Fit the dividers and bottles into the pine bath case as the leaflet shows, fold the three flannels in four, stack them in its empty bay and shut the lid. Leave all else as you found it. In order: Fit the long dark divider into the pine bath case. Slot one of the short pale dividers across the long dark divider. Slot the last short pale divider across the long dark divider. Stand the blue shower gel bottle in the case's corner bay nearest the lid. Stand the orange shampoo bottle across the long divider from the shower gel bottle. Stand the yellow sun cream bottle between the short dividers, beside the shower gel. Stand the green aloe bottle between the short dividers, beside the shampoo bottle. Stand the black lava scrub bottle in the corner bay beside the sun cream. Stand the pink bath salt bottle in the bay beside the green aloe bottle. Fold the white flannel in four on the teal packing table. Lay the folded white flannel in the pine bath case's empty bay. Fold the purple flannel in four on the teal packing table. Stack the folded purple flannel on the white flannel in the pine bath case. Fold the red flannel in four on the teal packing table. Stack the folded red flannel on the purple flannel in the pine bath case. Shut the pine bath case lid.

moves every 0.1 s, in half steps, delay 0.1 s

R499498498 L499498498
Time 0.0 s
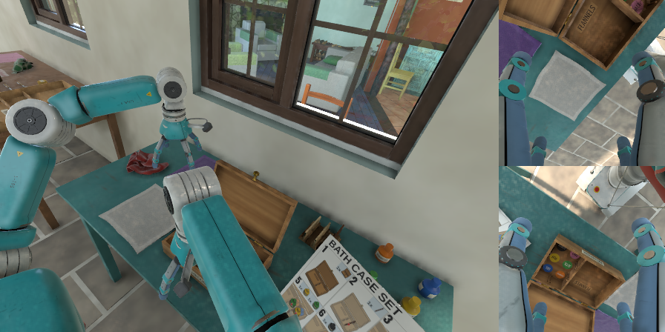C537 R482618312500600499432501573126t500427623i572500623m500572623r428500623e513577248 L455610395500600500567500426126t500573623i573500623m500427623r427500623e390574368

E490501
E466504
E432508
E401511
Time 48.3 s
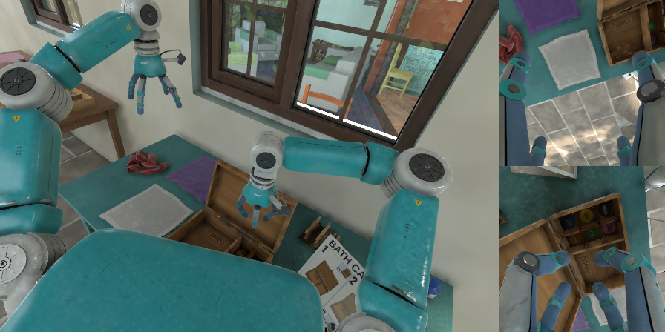C537 R515625357500600501402500519040t500473623i526500623m500526623r473500623e584569337 L437576414500600499598500479126t500573623i573500623m500427623r427500623e396555364

R565474517500530500500
R571480520500532500500
R572482519500534500500e546494461
R572482519500534500500
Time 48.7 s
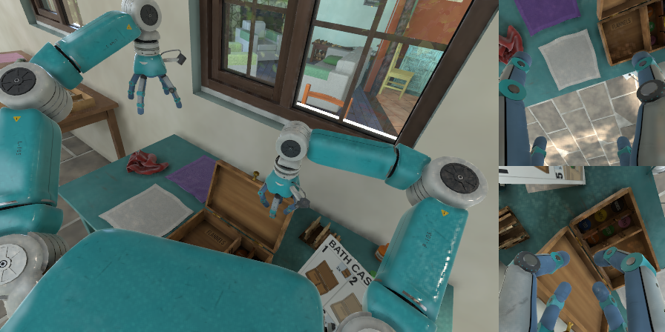C537 R529621361500600501409500540040t500473623i526500623m500526623r473500623e593568330 L437576414500600499598500479126t500573623i573500623m500427623r427500623e396555364

R570480518500532500500
R571484520499532498500
R569484522499532498500
R568486525500534500500
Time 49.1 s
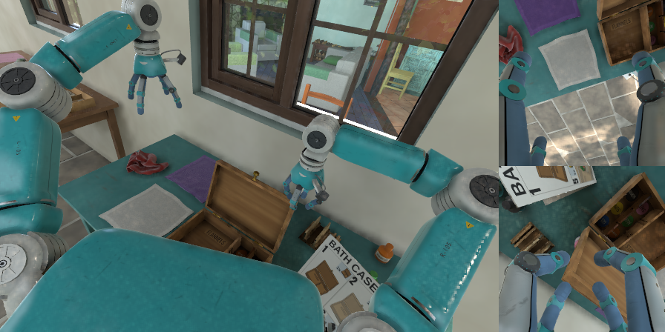C537 R545617366500600500421500561040t500473623i526500623m500526623r473500623e601567322 L437576414500600499598500479126t500573623i573500623m500427623r427500623e396555364

R565490528500534500500
R562498531500532500500
R558504537500532500500
R557506541502534499500e504504499
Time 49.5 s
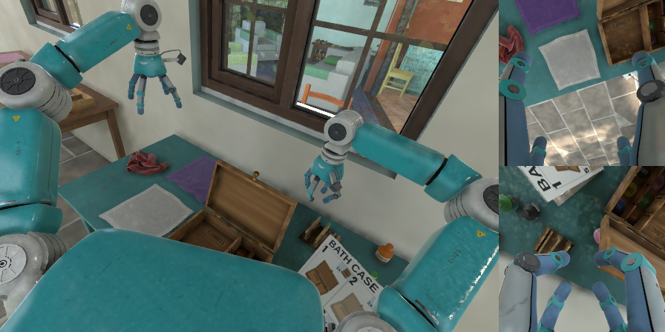C537 R558616372500600500439500579040t500473623i526500623m500526623r473500623e606569318 L437576414500600500598500479126t500573623i573500623m500427623r427500623e396555364

R555508542502534499500e501504502
R553508543500532500500e498508507
R553510543500532500500
R554508545502532499500
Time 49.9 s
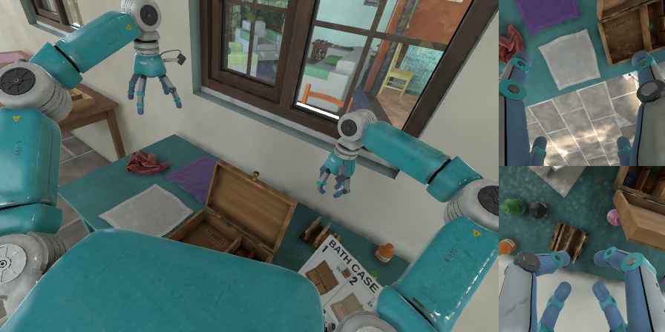C537 R570619382500600500460500592040t500473623i526500623m500526623r473500623e606571319 L437576414500600500598500479126t500573623i573500623m500427623r427500623e396555364

R555510542500532500500
R553514541500532500500
R547518538499530498500
R541530532501524497500
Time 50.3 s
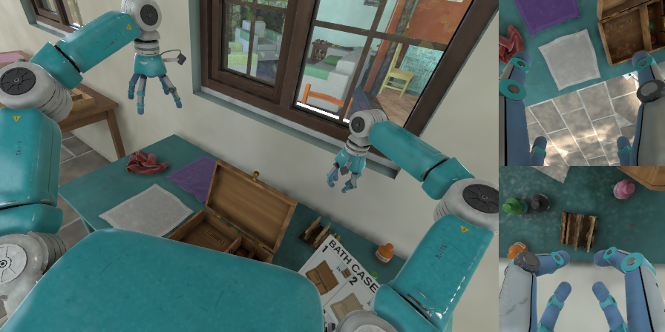C537 R582622391500600500483500599040t500473623i526500623m500526623r473500623e605574322 L437576414500600500598500479126t500573623i573500623m500427623r427500623e396555364

R531542523502518499500
R520558514502512499500
R509572507500506500500e505528507
R503582501e506530506
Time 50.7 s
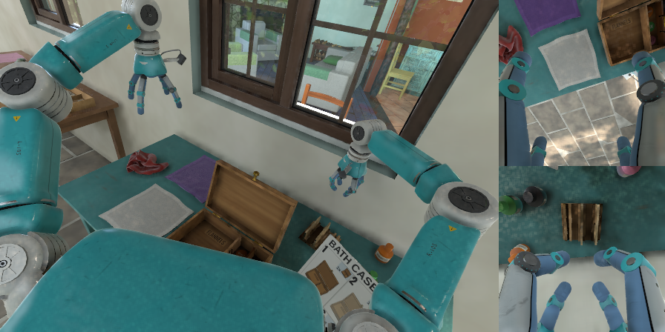C537 R588633396501600500495500600040t500473623i526500623m500526623r473500623e605579325 L437576414500600500598500479126t500573623i573500623m500427623r427500623e396555364

R500584500e508536504
R499588498e505536507
R499588498500502500500e503538508
R499586498
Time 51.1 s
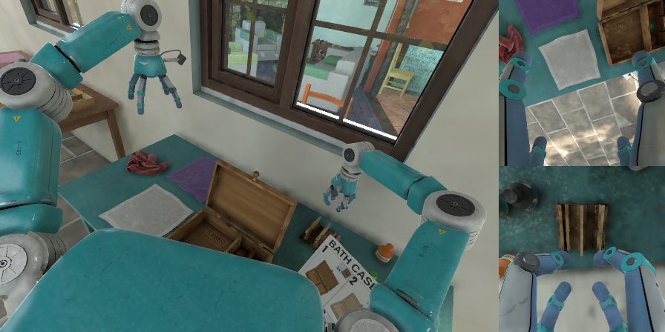C537 R588652396501600500495500600040t500473623i526500623m500526623r473500623e606586327 L437576414500600499598500479126t500573623i573500623m500427623r427500623e396555364

R499586498
R501582497
R499576498
R499562498
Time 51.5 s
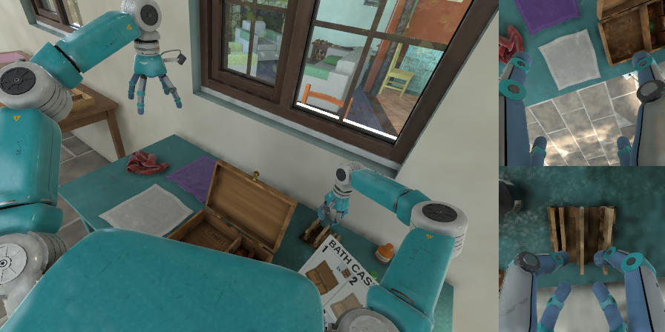C537 R588671396501600499496501600040t500473623i526500623m500526623r473500623e606595329 L437576414500600499598500479126t500573623i573500623m500427623r427500623e396555364

R499548498
R499532498
R499518498
R499506498
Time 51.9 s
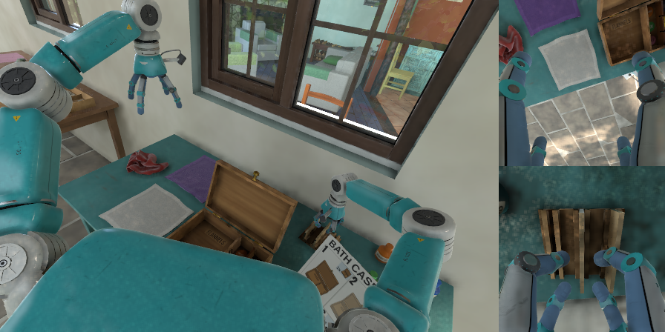C537 R588681396501600500496500600040t500473623i526500623m500526623r473500623e605602330 L437576414500600499598500479126t500573623i573500623m500427623r427500623e396555364

hold
hold
R499500498
R499506498
R499514498e496502501
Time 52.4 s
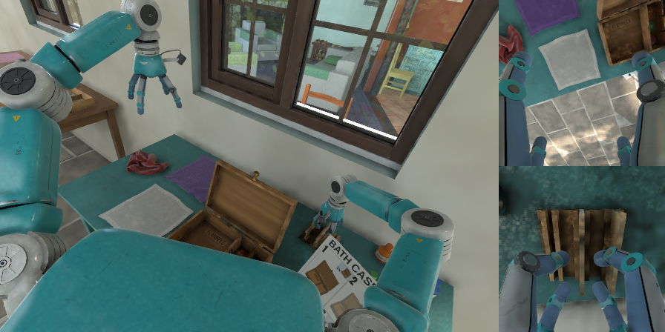C537 R588682396501600500496500600040t500473623i526500623m500526623r473500623e605603330 L437576414500600499598500479126t500573623i573500623m500427623r427500623e396555364

R500522500
R500524500503500501500
R501526497
R501518497
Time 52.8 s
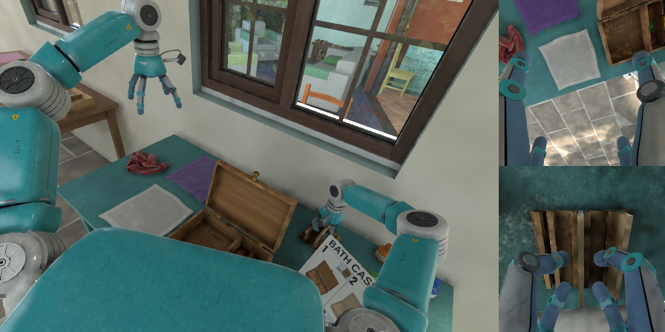C537 R588687396500600501496499600040t500473623i526500623m500526623r473500623e604605331 L437576414500600499598500479126t500573623i573500623m500427623r427500623e396555364

R499510498
hold
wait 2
Rt500505500i496500500m500495500r505500500
hold
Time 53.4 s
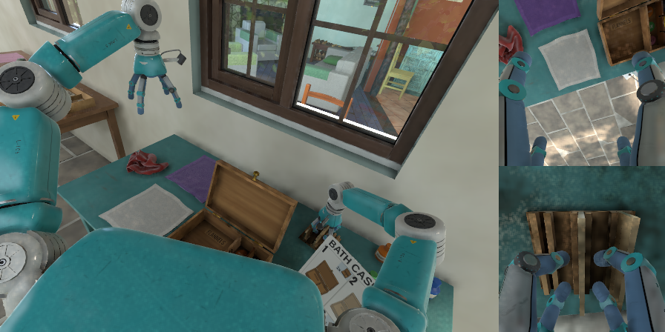C537 R588690396500600501496499600040t500473623i526500623m500526623r473500623e604607331 L437576414500600499598500479126t500573623i573500623m500427623r427500623e396555364

Ri496500500m500495500r505500500
Rt500505500i496500500m500495500r505500500
Rt500504500i496500500m500495500r505500500
Rt500504500i496500500m500495500r505500500
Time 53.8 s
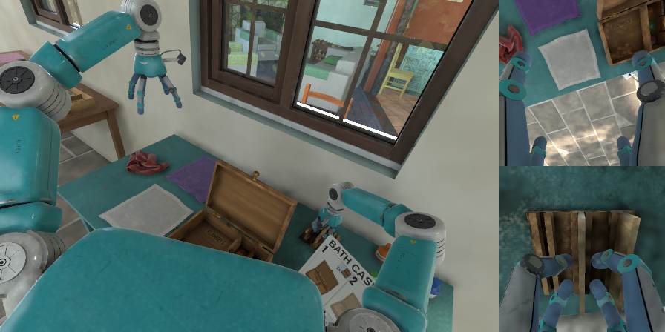C537 R588689396500600501496499600030t500479623i522500623m500521623r478500623e604607331 L437576414500600499598500479126t500573623i573500623m500427623r427500623e396555364

Rt500505500i496500500m500495500r505500500
Ri496500500m500494500r505500500
Rt500504500i495500500m500494500r505500500
Rt500505500i495500500m500494500r506500500
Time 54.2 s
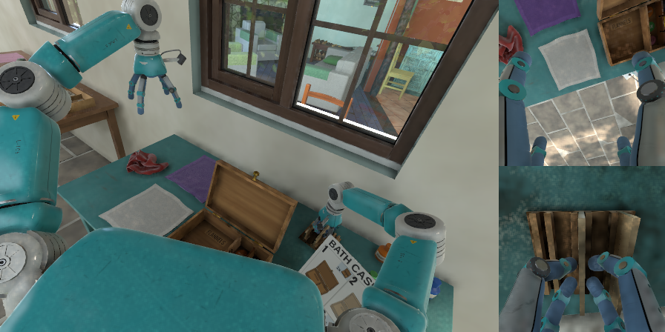C537 R588689396500600501496499600018t500484623i518500623m500516623r484500623e604607331 L437576414500600499598500479126t500573623i573500623m500427623r427500623e396555364

Ri495500500m500494500r506500500
Rt500505500i495500500r506500499
Rt500499500i495500500m500499499r501500499
Ri497500500
